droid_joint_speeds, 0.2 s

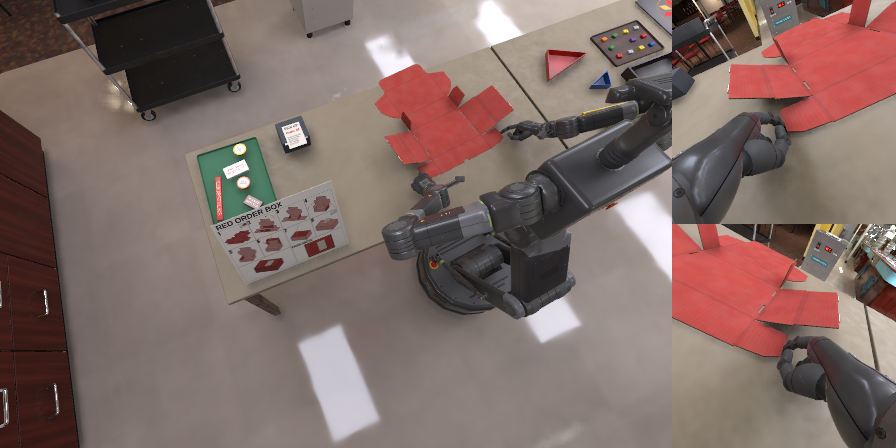R joints 34 70 -83 127 3 -45 95, 314 -215 7, 0 27 -96, 100 0 0, 0, tips 33 78 95, 27 110 121, 5 40 64, -10 37 58, -22 38 55. L joints 45 72 -98 128 -2 -44 105, 305 224 7, 1 -28 -96, -100 -3 0, 0, tips 32 -78 94, 27 -110 121, 6 -40 64, -10 -38 59, -22 -38 54. Torso joints 349. Base. Camera -109 812 1309, 32 -14 -94, -46 -89 -3

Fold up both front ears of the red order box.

[-0.30, 0.20, 0.21, -0.25, -0.29, 1.02, 0.60, 1.00, 0.000, 0.000, 0.000, 0.000, 0.000, 0.000, 0.000, 0.000, 0.000, 0.000, 0.000, 0.000, 0.000, 0.000, 0.000, -0.29, 0.21, 0.22, -0.26, -0.47, 0.98, 0.69, 1.00, 0.000, 0.000, 0.000, 0.000, 0.000, 0.000, 0.000, 0.000, 0.000, 0.000, 0.000, 0.000, 0.000, 0.000, 0.000, 0.000, 0.000, 0.000, 0.00]
